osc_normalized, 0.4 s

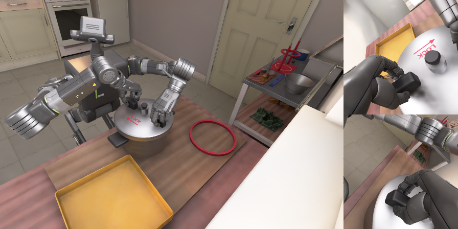R 386 -46 202, 0 0 -100, -6 100 0, 20, tips 13 31 124, 22 65 125, 5 66 125, -10 43 56, -22 42 51. L 557 -23 201, 0 1 -100, -12 99 1, 23, tips 15 -28 125, 24 -66 125, 6 -66 125, -10 -40 66, -21 -39 60. Base. Camera 957 -430 720, -49 58 -65, 71 70 9

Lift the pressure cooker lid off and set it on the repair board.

[0.005, -0.006, 0.199, 0.000, 0.000, 0.000, 0.89, 0.000, 0.000, 0.000, 0.000, 0.000, 0.000, 0.000, 0.000, 0.000, 0.000, 0.000, 0.000, 0.000, 0.000, 0.000, 0.000, -0.001, 0.195, 0.000, 0.000, 0.000, 0.89, 0.026, -0.172, -0.103, -0.013, 0.100, -0.042, -0.004, 0.096, -0.049, 0.000, 0.000, -0.023, 0.005, 0.000, -0.016, 0.000, 0.000, 0.000]
